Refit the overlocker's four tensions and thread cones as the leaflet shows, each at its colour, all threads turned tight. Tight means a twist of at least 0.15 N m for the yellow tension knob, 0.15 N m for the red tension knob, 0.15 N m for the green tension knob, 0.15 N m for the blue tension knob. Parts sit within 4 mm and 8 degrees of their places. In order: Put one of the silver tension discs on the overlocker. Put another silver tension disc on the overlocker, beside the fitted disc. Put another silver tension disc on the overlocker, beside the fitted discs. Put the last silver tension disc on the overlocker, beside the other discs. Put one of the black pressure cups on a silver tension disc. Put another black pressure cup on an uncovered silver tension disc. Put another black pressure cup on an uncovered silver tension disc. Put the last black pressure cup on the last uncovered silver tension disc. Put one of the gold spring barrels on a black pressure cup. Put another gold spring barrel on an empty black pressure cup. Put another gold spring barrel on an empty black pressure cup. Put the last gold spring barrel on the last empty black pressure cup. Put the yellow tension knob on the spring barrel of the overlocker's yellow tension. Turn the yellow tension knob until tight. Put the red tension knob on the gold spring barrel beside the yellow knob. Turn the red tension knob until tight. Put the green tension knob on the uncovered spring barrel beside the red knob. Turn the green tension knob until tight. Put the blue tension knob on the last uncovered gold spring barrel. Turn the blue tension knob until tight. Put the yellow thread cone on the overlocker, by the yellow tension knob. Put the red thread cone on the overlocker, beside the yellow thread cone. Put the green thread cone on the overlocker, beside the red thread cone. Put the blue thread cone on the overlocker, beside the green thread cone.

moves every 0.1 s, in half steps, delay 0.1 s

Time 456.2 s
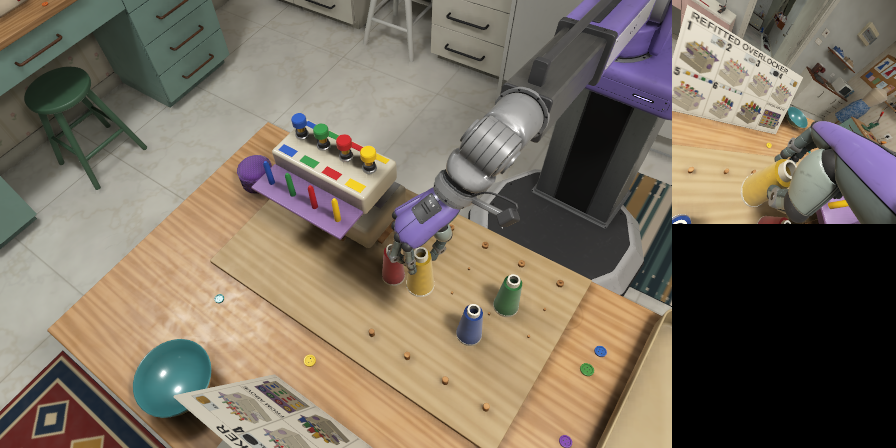C553 R511687375500600499407500464027t515525622i524567623m506568622r492528565l483531556e552639412

R431456581
R432456583
R432458583500498500500
R429456583
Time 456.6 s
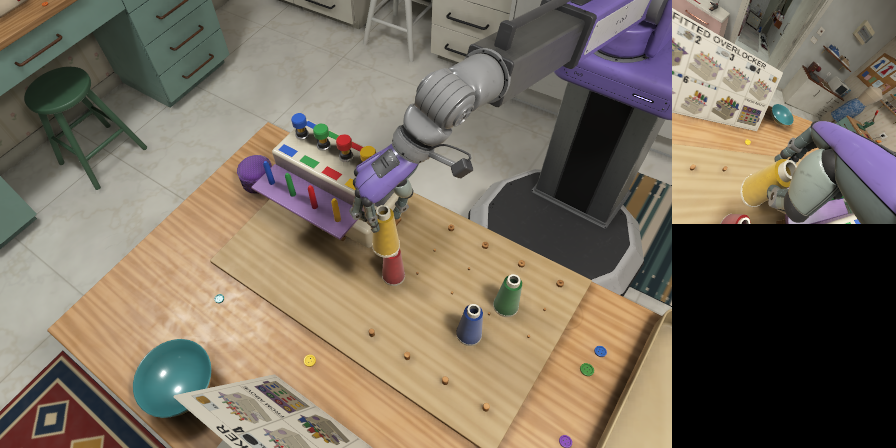C553 R497678391500600499407500464027t515525622i524567623m506568622r492528565l483531556e541632426

R428460581
R431464579
R438476571t504522493i498485496r500501498
R450490560
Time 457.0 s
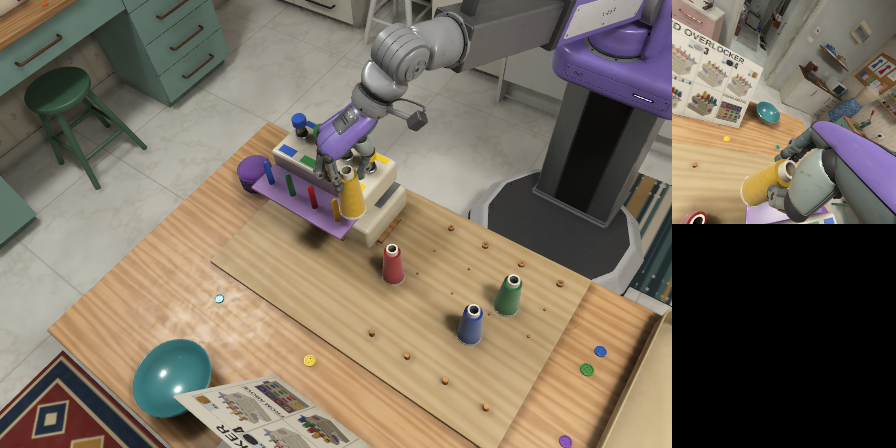C553 R483671407501600499407500464027t515525622i524567623m506568622r492528565l483531556e528626439

R469508538
R486520518
R499522506
R501514502501500502500
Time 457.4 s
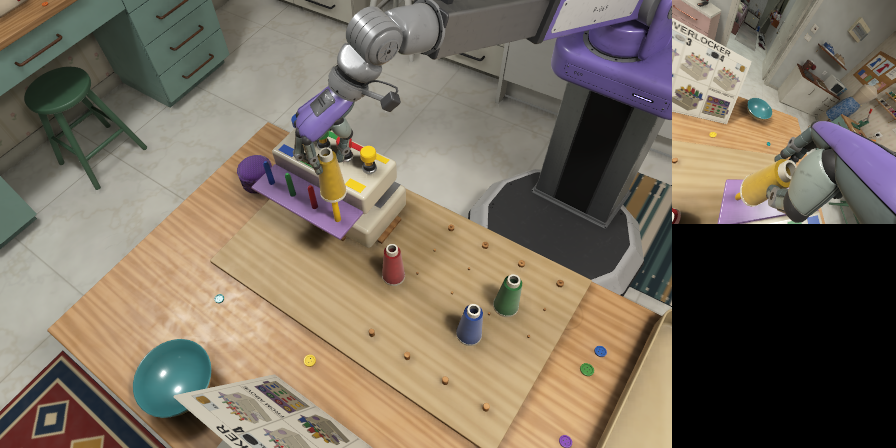C553 R478672413501600499407500463027t515524622i524566623m506567622r492529565l483531556e525628443

hold
hold
R502500503
hold
hold
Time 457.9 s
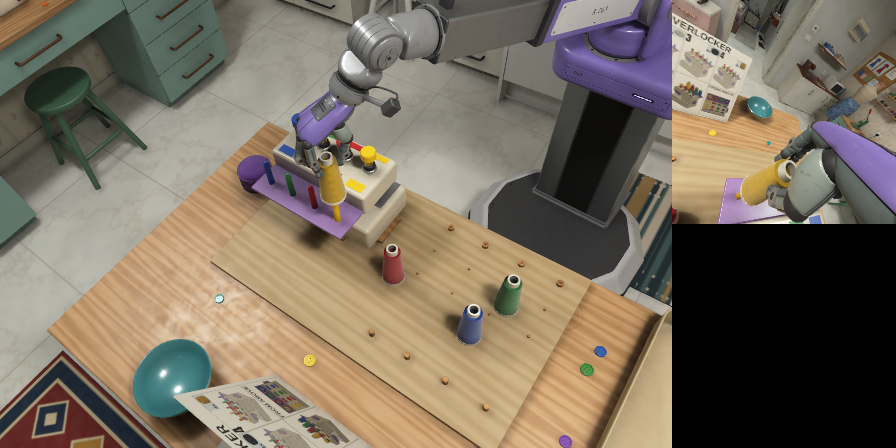C553 R478674413500600500407500463027t515524622i524566623m506567622r492529565l483531556e525629443

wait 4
R501500502
hold
hold
R501506502
R501512502
R501514502
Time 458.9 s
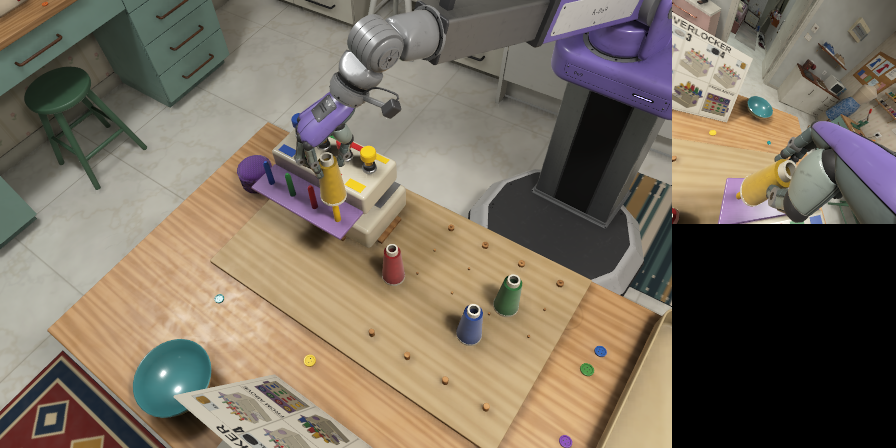C553 R478675413500600500407500463027t515524622i524566623m506567622r492529565l483531556e525630443

R502510503
R502512503
R501514502
R501510502
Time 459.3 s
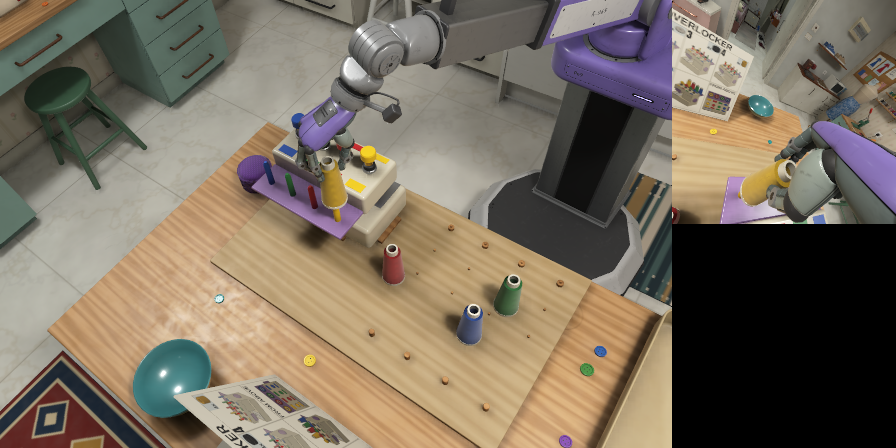C553 R478678413500600500407500463027t515524622i524566623m506567622r492529565l483531556e525632443

hold
hold
hold
R500514503
R500530503
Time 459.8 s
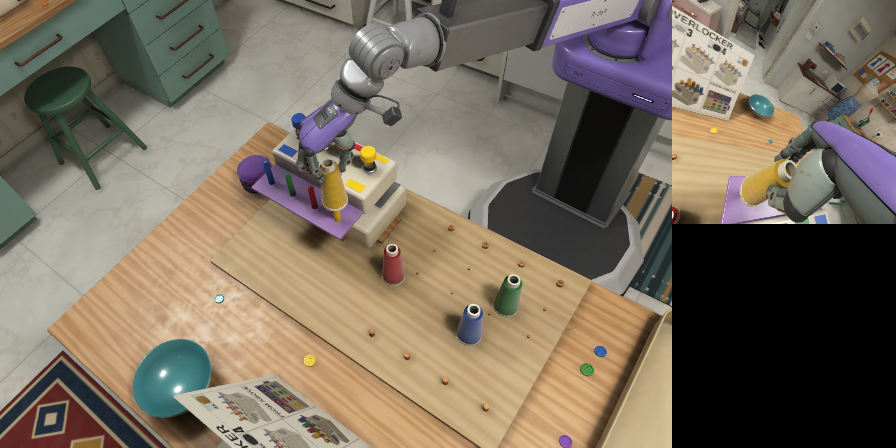C553 R478679413500600500407500463027t515524622i524566623m506567622r492529565l483531556e525633443

R501544502
R502550503
R502552503
R500546503
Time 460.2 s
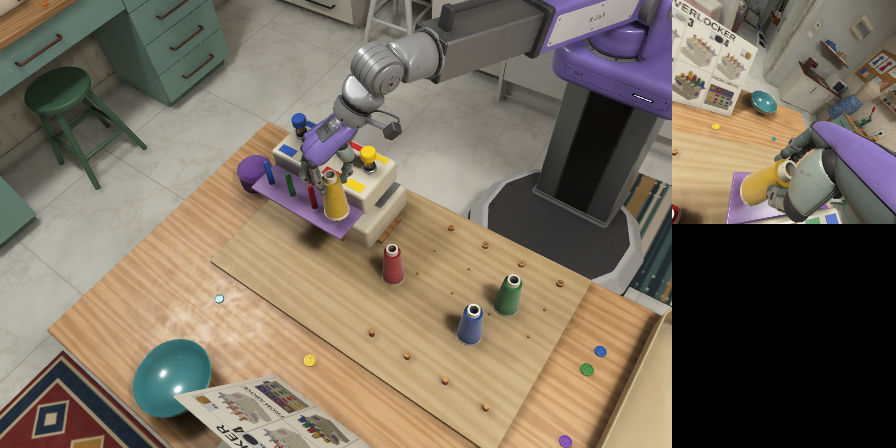C553 R478688413500600500407500463027t515524622i524566623m506567622r492529565l483531556e526642443

R501534502
R501520502t502517495i498489498m500494498
R502510503t500506498i499496499m500498499r500500499
Rt500499500i500501500m500501500r500500499l499500500
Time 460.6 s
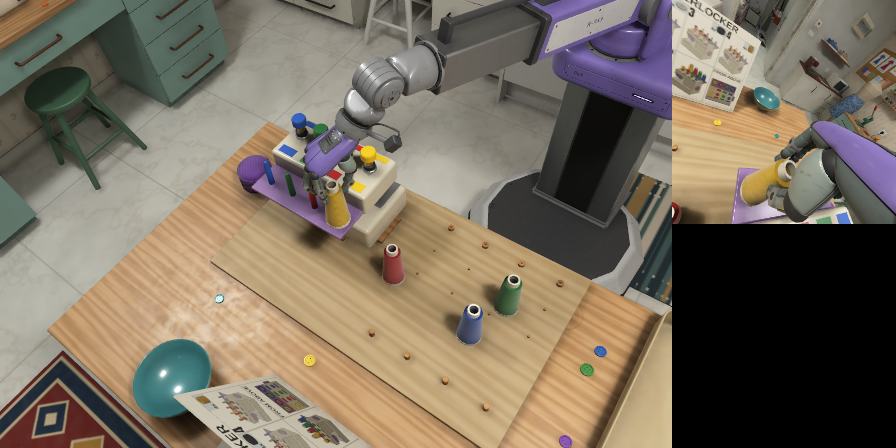C553 R478693413500600500407500463028t515524622i524567623m506568622r492529565l483531556e526646443

Rr499500500l499500500
Rt500499500i500501500m500501500r499500500l501500500
Ri500501500m500501500r500500501l501500500
Rt500498500i500503500m500503500r501500500
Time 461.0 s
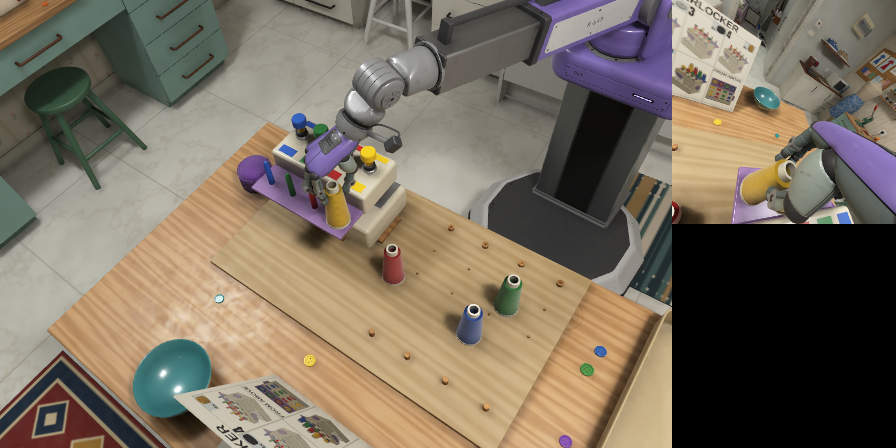C553 R478693413500600500407500463032t515522622i524569623m506569622r492529565l483531556e526646443

Rt501494500i500508500m500507500r500500503l500500502
Rt500493500i500509500m500508500r500500505l500500509
Rt500496500m500505500r499502509l500500507
Rt500499500l499501510
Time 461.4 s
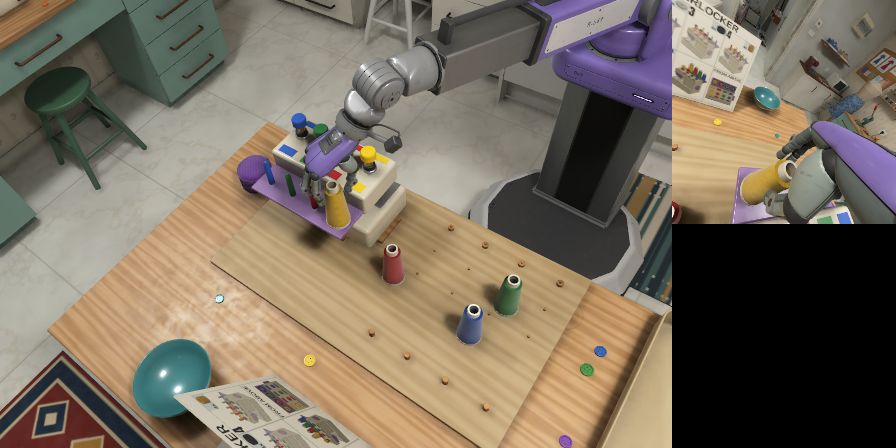C553 R478693413500600500407500463046t515516622i524577623m506577623r492529571l483530562e526646443

Rt500501500r499502506
Ri500499500r500501503l500501505
Rt500501500r500501503
Rl500501502
Rr500500501l500501502
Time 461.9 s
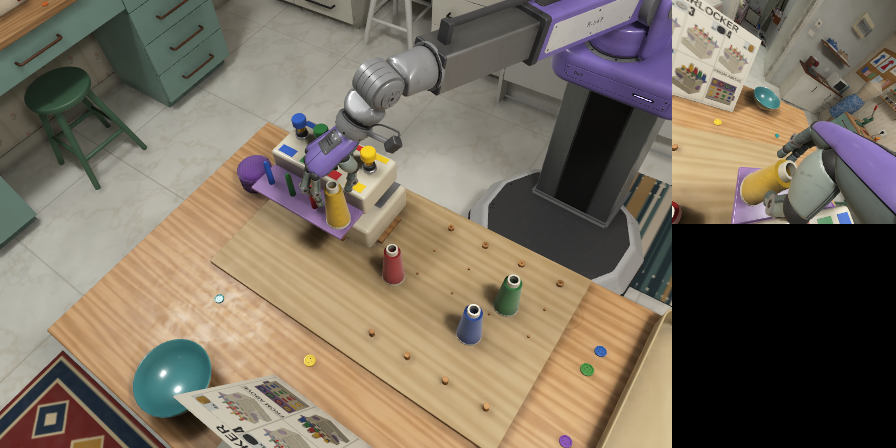C553 R478693413500600500407500463045t515517622i524577623m506577623r491531578l482532569e526646443

Rl500501502
hold
R501494502
R501486502
R501470502t500498500i500502499m500502500l500500501
R501456502
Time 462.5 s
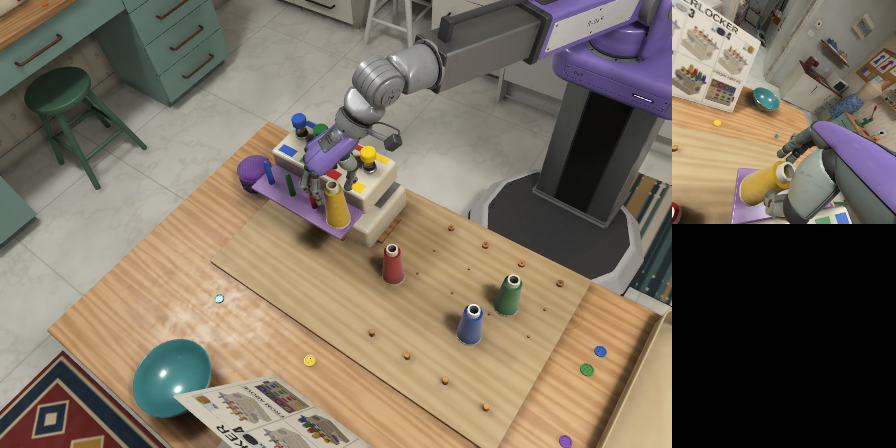C553 R478691413500600500407500463045t515517622i524577623m506577623r491531578l482532570e526644443

R506448495i500502500
R517454482500498500500
R533472468
R548498457500496500500
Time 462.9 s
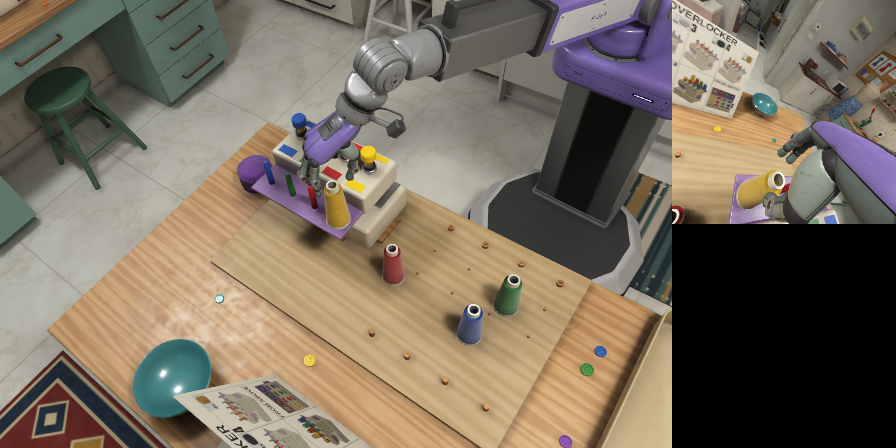C553 R481682409500600500407500463049t515516622i524579623m506579623r491531578l482532570e528636440

R561528457500496500500
R568554467500494500500
R570572480500494500500
R568578487
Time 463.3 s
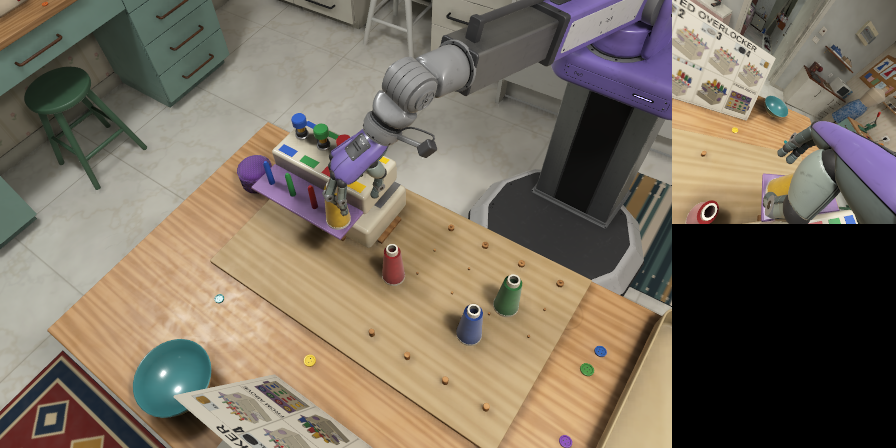C553 R494691402500600500409500459049t515516622i524579623m506579623r491531578l482532570e539644435

R558586491499496498500
R547590493499496498500
R532590496
R516582498
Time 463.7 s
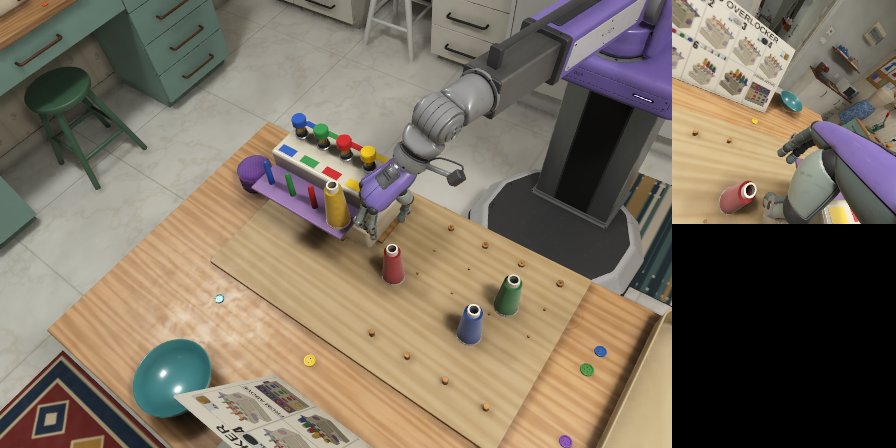C553 R503709400500600500409500458049t515516622i524579623m506579623r491531578l482532570e548659435

R507568500
R502550503
R502532503
R500518503
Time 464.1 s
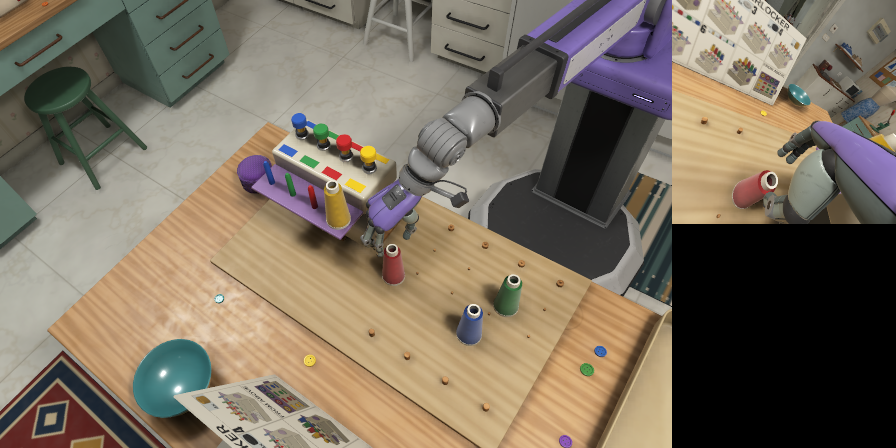C553 R504720400500600500409500458049t515516622i524579623m506579623r491531578l482532570e549668434

hold
R500504503
hold
hold
hold
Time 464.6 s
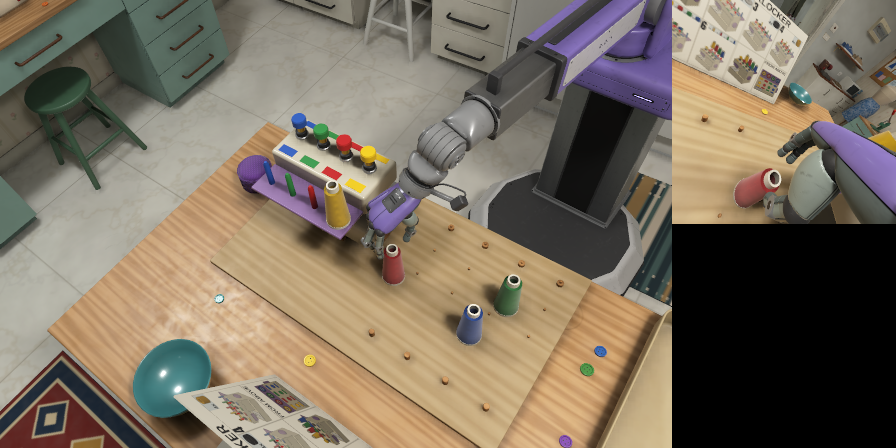C553 R504721400500600500409500458049t515516622i524579623m506579623r491531578l482532570e548669434

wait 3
R501518502
R501536502
R500544503
R500540503
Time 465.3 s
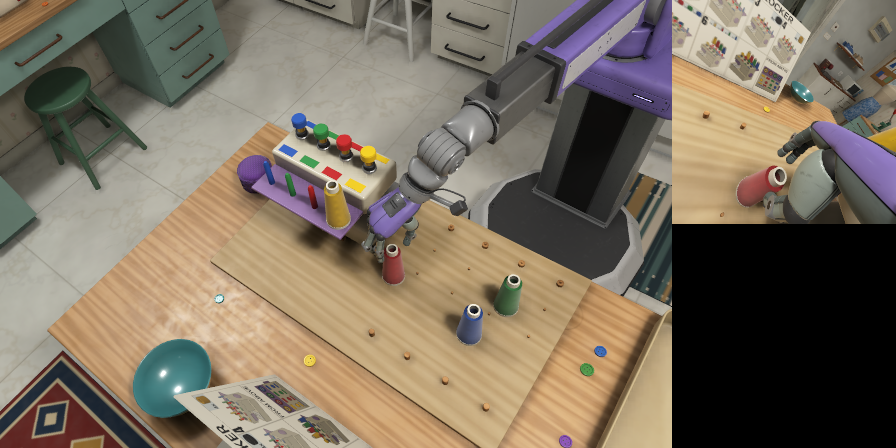C553 R504726400500600500410500457049t515516622i524579623m506579623r491531578l482532570e548674434

R501530504
R501518502
R501510502
R501506502
